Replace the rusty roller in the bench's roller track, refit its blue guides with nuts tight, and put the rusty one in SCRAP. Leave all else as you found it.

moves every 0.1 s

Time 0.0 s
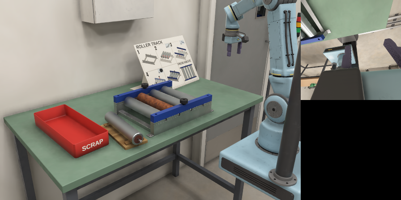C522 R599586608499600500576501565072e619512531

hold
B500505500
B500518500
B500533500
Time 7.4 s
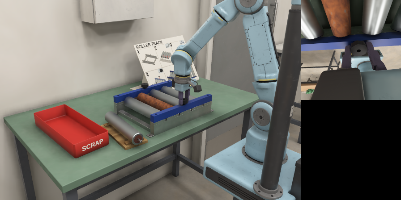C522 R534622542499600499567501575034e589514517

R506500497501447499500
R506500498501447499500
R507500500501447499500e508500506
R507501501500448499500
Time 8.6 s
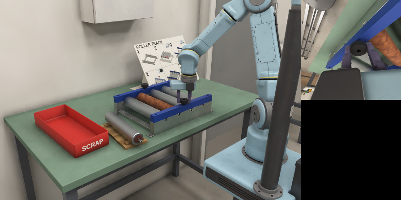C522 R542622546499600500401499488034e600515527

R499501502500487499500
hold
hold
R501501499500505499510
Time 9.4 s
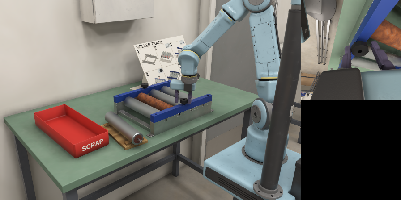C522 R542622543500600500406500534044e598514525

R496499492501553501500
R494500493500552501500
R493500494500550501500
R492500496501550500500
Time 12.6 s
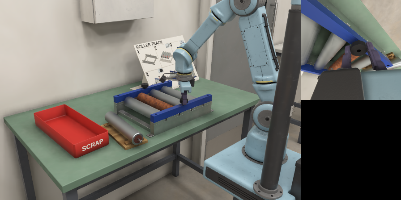C522 R537622549500600500513500401034e584514512

R491500497500444499490
R492500496500443499500e502501509
R493500494499442499500
R494500493499442499500
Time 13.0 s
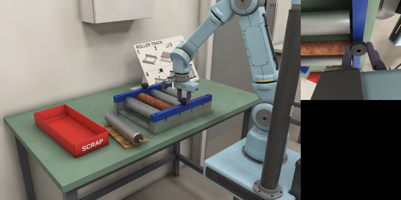C522 R534622548500600501583501444034e585514515

R496500492499443499500
R497500492499443499500
R499500492500443498500
R501500492500444498500
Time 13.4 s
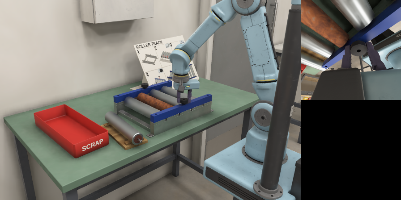C522 R533622544499600500597501525034e587514516

R503500493500444499500
R504500494500445499500
R505500495500447498500
R506501496500447498500
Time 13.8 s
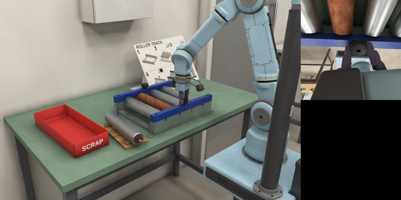C522 R535622541500600499548501588034e589514517

R507501498501447499500e509500505
R507501499501448499500
R507501501500448499500
R507501502500448499500
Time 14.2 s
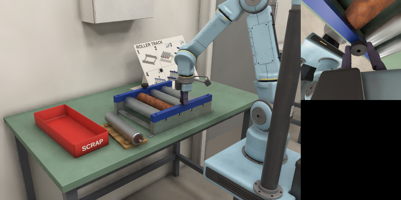C522 R538622541500600500472500596034e593514519

R506501504500448499500
R505501505500448499500
R505501506500448499500
R503501507500447499500
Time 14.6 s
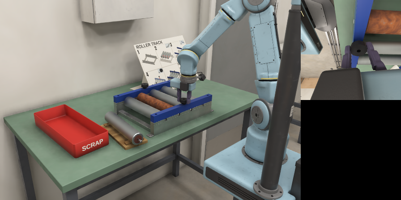C522 R541621543499600500413499549034e596514521

R502501508499447498500e507504518
R500501508499447498500e507506522
R499502508500446498500e507507523
R498502507500457498500e504506519
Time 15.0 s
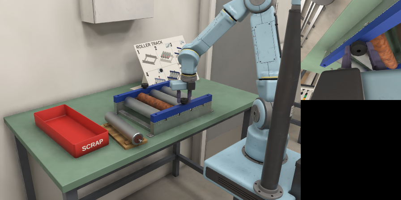C522 R541621546499600500404499473034e600515528

R498502503500480498500
R499502501500495499500
hold
hold
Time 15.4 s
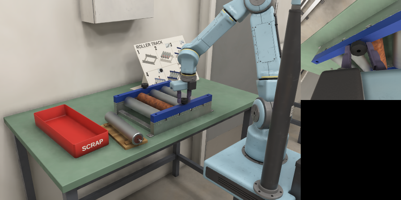C522 R541621547499600500407499463034e601516530

R501502500500506499510
R502502499500514499500
R503502496500530499500
R502500492501546500500
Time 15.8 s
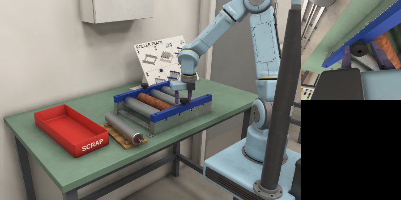C522 R542622545500600499400500494044e600515529

R500499490501553501500
R498499491501553501500
R497500493500551500500
R495500493500550500500
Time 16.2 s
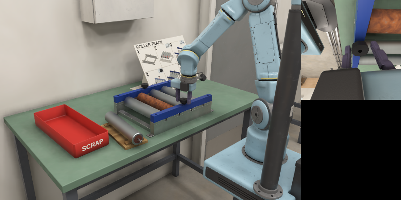C522 R541622542500600499425500567044e597514521

R493500494501550501500
R492499495501549501500
R491499497500550501500
R491500499500550500500
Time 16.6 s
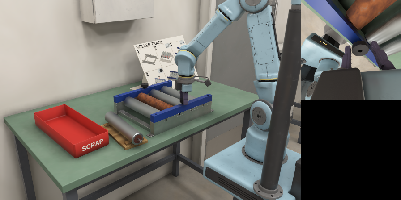C522 R538622540500600500490500600044e593513518

R491500501501551500500
R491500502501552501500
R492500504500553501500
R492500506500554501500
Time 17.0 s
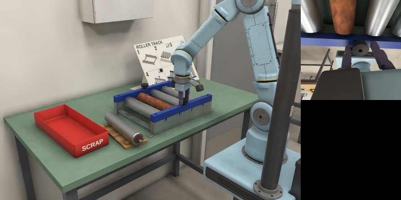C522 R534622541500600500564500577044e590514517

R493500507500555500500
R495500507500554500500
R497500509500555501500
R499500510501556501500
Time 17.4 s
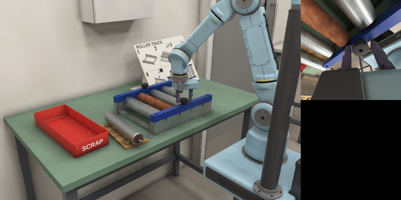C522 R532622545500600500600500505044e586515517

R501500510500557500500
R503500510500558500500
R505500509500557501500
R507500507501557501500
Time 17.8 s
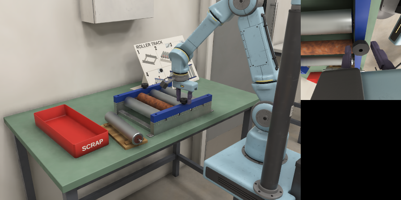C522 R534622549500600500569500427044e584515515

R508500505501557500500
R509500504500556501500
R510500501500555501500
R510500498500555500500
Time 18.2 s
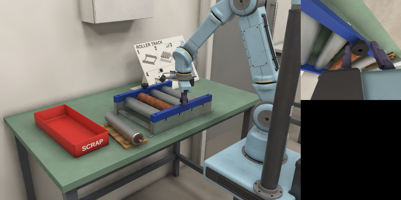C522 R538622550500600500492500400044e584514512

R507500496500545500500
R503500498500523500500
R501500499500506500500
hold
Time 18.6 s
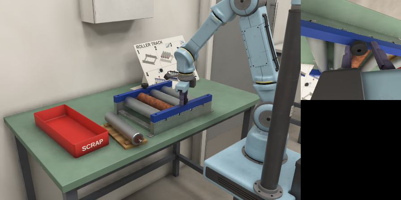C522 R539622549500600500462500408044e584514511

hold
R499500499500495500460
R498500499500487500460
R495500500500470500460
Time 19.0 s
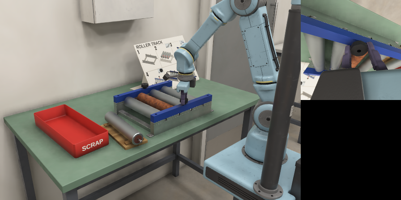C522 R539622549500600500470500405035e584514511

R492500500500454500500
R491500499500445500500
R491500497500443499500
R492500496500442499500e502501509
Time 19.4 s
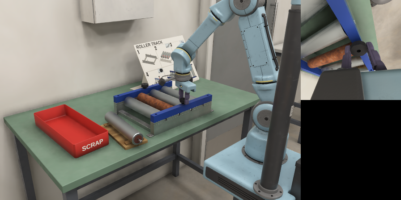C522 R535622549500600501553500415034e584514513

R493500494499443500500
R494500493499443500500
R496500492500443499500
R497500492500442499500
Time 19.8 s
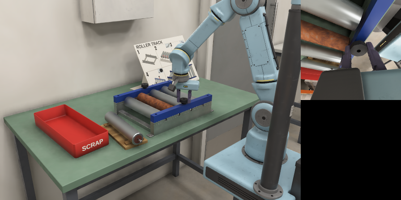C522 R533622546500600500599500484034e586514516

R499500492500443499500
R501500492500443499500
R503500493500445498500
R504500494500445498500
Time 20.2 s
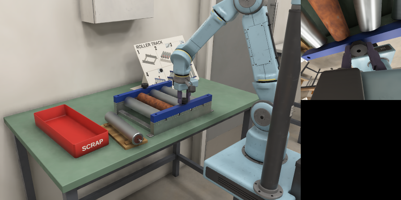C522 R534622542499600500578501563034e588514516

R505500495500446498500
R506500496500447498500
R506500498500448498500e508500505
R507500499501448499500e509500506
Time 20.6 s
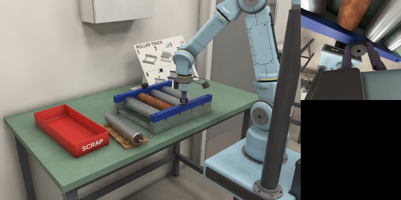C522 R537621541500600499510501599034e591514518

R507500501501448499500
R507500502501447499500
R506501504500448499500
R505501505500448499500
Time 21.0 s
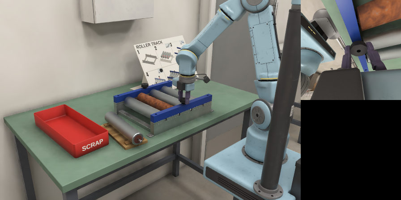C522 R540621542500600499437500578034e595513520

R504501506500448499500
R503501507500448499500
R502501507500448499500
R500501508500447499500
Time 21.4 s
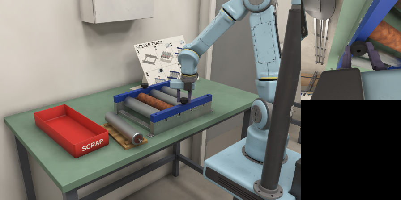C522 R542621545499600500401499511034e598514524

R499501508499445498500e507507522
R498501506500457498500e506507521
R498501503500480499500e502504511
hold
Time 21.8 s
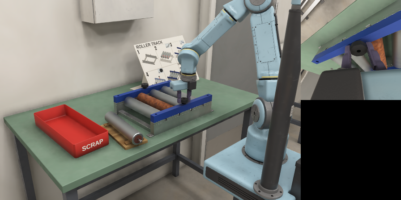C522 R541621547499600500407499462034e601516530

hold
R501501500500506499510
R502501499500513499500
R503501496500530499500
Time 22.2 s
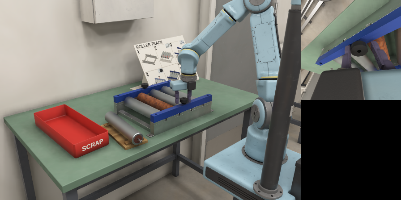C522 R542621546500600500403500476044e600516529

R502500492500546500500
R500500490501553501500
R498500491501553501500
R496500492500551501500
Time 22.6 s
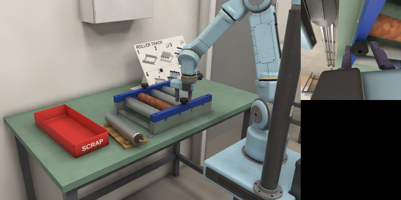C522 R541621543500600500414500551044e597514522

R495499493500551500500
R494499494501549500500
R492500496501550501500
R492500497500550501500
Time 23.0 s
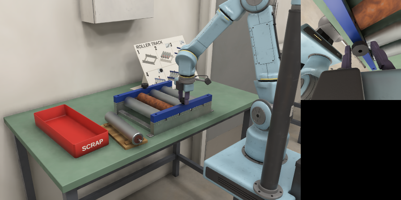C522 R539621540500600500471500596044e594513518

R491500499500551501500
R490500500501552500500
R491500502501552500500
R492500504500551501500
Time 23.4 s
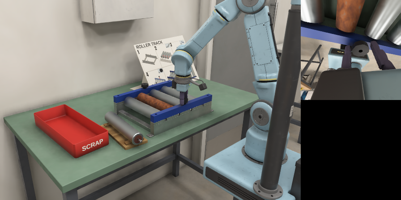C522 R535621541500600500546500589044e590514517

R493500505500552501500
R493500507500553501500
R495500508500555501500
R497499509500555500500
